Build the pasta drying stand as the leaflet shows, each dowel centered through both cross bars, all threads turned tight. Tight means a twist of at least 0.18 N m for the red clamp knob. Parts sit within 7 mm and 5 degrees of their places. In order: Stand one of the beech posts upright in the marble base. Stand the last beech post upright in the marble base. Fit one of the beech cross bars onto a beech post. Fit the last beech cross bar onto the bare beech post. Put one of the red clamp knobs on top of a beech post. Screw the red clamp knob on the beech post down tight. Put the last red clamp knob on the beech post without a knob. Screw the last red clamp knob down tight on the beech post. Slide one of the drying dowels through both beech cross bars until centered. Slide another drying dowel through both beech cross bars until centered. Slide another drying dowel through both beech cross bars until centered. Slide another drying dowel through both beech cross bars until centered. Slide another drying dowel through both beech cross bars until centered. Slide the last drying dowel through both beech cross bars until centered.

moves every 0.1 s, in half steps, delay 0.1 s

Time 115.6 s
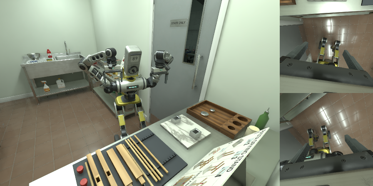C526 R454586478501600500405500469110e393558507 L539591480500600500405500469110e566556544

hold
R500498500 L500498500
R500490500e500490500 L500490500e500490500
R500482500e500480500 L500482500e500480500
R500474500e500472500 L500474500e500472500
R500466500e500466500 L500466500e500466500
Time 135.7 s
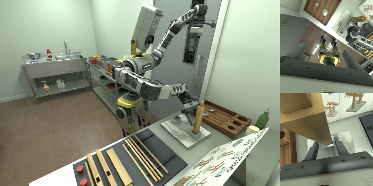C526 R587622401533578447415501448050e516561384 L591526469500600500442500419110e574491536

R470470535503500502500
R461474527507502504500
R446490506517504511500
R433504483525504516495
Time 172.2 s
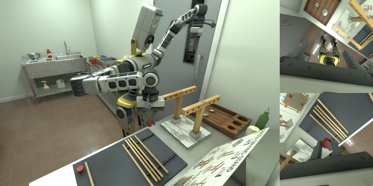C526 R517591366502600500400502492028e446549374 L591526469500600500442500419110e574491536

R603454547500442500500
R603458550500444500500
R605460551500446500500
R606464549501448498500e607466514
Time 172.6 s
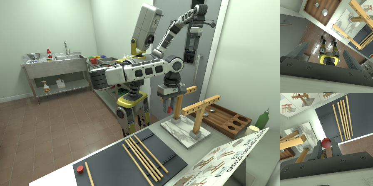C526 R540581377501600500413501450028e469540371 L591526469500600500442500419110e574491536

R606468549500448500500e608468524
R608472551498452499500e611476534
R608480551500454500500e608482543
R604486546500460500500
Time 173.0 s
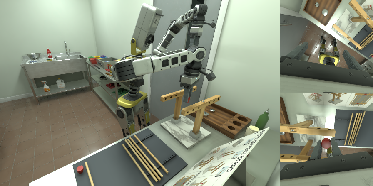C526 R563573388500600500439500421028e494533376 L591526469500600500442500419110e574491536

R595490540500466500500
R573502531498474499500
R551514521498482499500
R530526510501490498500
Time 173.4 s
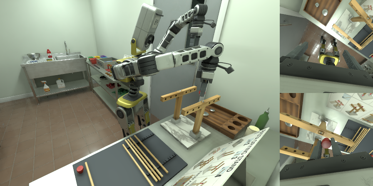C526 R584571397499600500462500407028e514532388 L591526469500600500442500419110e574491536

R512530503501496498500
R503520499
hold
R500500500
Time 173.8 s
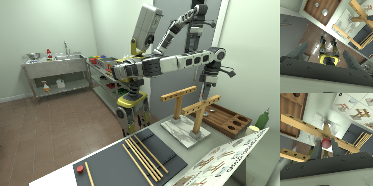C526 R588577398500600501467501406028e518534389 L591526469500600500442500419110e574491536

hold
R500502500
R499508502
R499512502
R499514502
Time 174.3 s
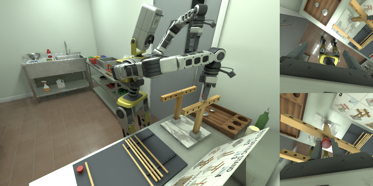C526 R588577399500600501467501406028e517535389 L591526469500600500442500419110e574491536

R499512502
R500510500498498499500
R500510500
R500506500500500500500
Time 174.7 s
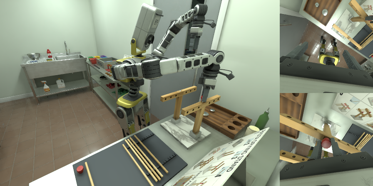C526 R588580399500600500467500405028e517536388 L591526469500600500442500419110e574491536

hold
hold
R500504500500544500500
R500504500500588500500
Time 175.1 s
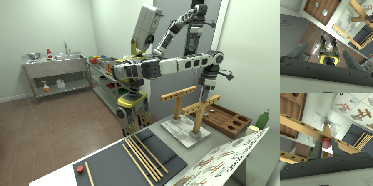C526 R588580399500600500468500405028e517536388 L591526469500600500442500419110e574491536

R500504500502604501500
R500504500502604501500
R500504500500604500500e496486502
R500504500499606502500
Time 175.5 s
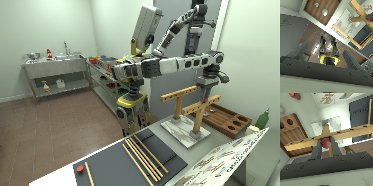C526 R588581399500600500414500450028e517535388 L591526469500600500442500419110e574491536

R500504500500606500500
R500502500500604500500
R498502499500604500500
R500502500499604502500
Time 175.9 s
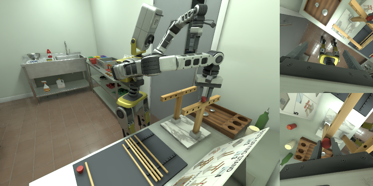C526 R588581399501600500406500535028e516533389 L591526469500600500442500419110e574491536

R500502500499604502500
R500502500500604500500
R498502499500604500500e500486504
R498502499500604500500
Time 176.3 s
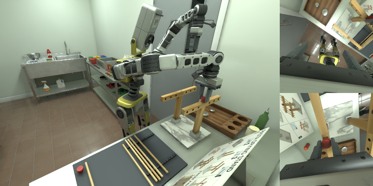C526 R588581399501600500459500591028e516531389 L591526469500600500442500419110e574491536

R500502500500604500500
R500502500499604502500
R500502500499604502500
R500502500500604500500
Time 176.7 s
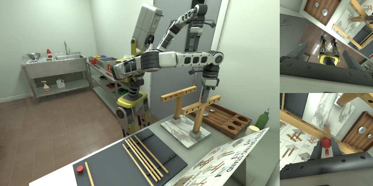C526 R588581399501600500537500593028e516528391 L591526469500600500442500419110e574491536

R500502500500604500500e499482509
R500502500499604502500
R500502500499604502500
R498502499499602502500
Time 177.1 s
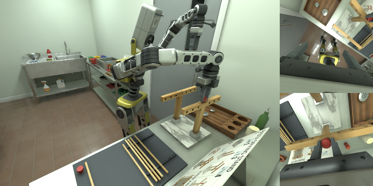C526 R588581399501600500588499548028e516525392 L591526469500600500442500419110e574491536

R498502499499602502500
R500502500499604502500
R499502502499604502500
R497502501501604503500
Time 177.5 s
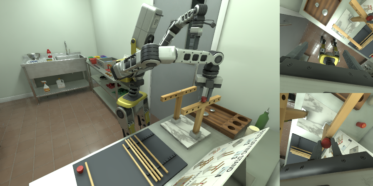C526 R588581399501600499596499472028e516522394 L591526469500600500442500419110e574491536

R498502499501604503500e504482517
R500502500502596501500
R499502502500560500500
hold
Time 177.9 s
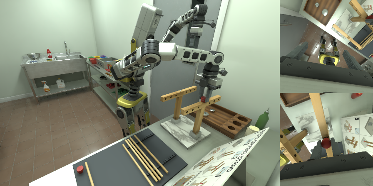C526 R588581399500600500545499411028e516519397 L591526469500600500442500419110e574491536

hold
R500502500502500501500
hold
hold
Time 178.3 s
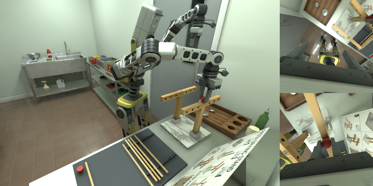C526 R588581399500600500541499409028e516518397 L591526469500600500442500419110e574491536

R500502500502498501510
R500502500502498501509
R502500501500500500500
hold
R500498500500492500500
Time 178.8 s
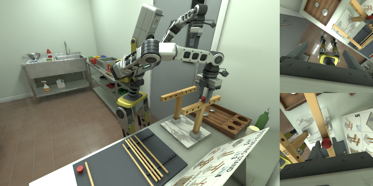C526 R588581399500600500541500409037e516518397 L591526469500600500442500419110e574491536

R500500500500454500500
R500502500500416500500
R500500500500398500500
R500500500500394500500
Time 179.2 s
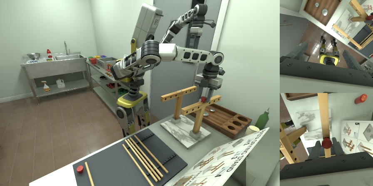C526 R588581399500600500569500428037e516520396 L591526469500600500442500419110e574491536

R500500500500394500500
R500500500502394501500
R500500500502394501500
R498500499500394500500
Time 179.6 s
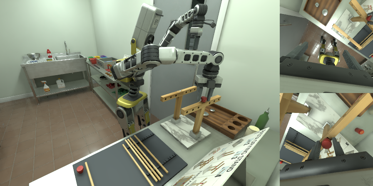C526 R588581399500600500600500500037e516524393 L591526469500600500442500419110e574491536

R500500500501394498500
R500500500501394498500
R500500500500394500500e500508496
R500500500500394500500
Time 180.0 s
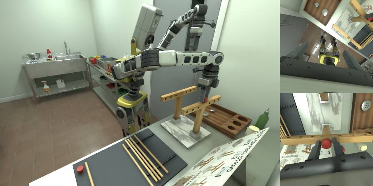C526 R588581399501600500569500572037e516527391 L591526469500600500442500419110e574491536

R502500501500394500500
R500502500500394500500
R500500500500394500500
R500500500500394500500
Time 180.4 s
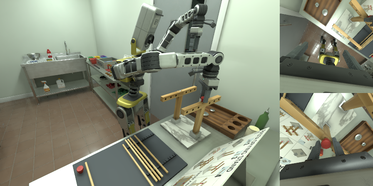C526 R588581399500600500495500600037e516529390 L591526469500600500442500419110e574491536

R500500500502394501500
R500500500502394501500e500504500
R500500500500394500500
R500500500500394500500
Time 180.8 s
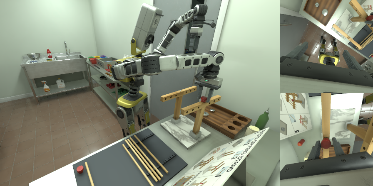C526 R588581399500600500425500566037e516532389 L591526469500600500442500419110e574491536

R500502500502394501500
R500500500503396499500
R500500500501396498500
R500500500500394500500
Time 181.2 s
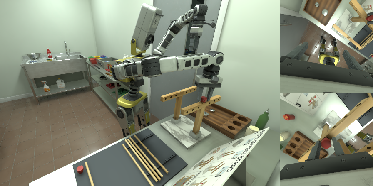C526 R588581399500600501400500491037e517534389 L591526469500600500442500419110e574491536

R500500500500394500500
R500500500500394500500
R500500500500394500500e500502500
R500500500500400500500
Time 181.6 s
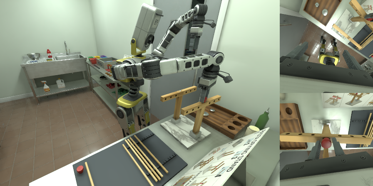C526 R588581399500600500437500422037e517536388 L591526469500600500442500419110e574491536

R500500500500438500500
hold
R500500500500498500500
R500500500500500500463
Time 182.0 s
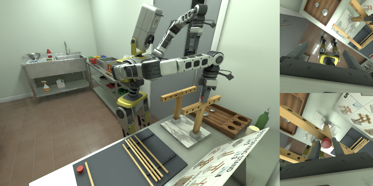C526 R588581399500600500480500402037e517536388 L591526469500600500442500419110e574491536

hold
hold
hold
R500500500500508500500
